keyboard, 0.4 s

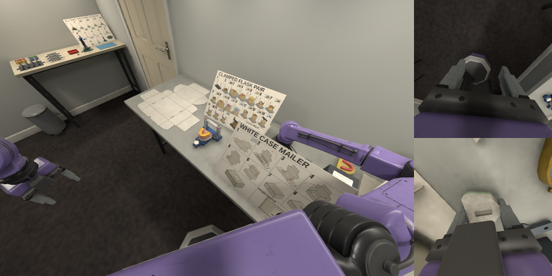R 347 642 379, 0 100 0, 89 0 46, 64. L -481 465 152, 0 100 0, 43 0 90, 73. Base. Head -16 52. Camera 676, 0 79 62, 100 0 0

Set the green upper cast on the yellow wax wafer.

R> a11 r70 s2 q7 x5
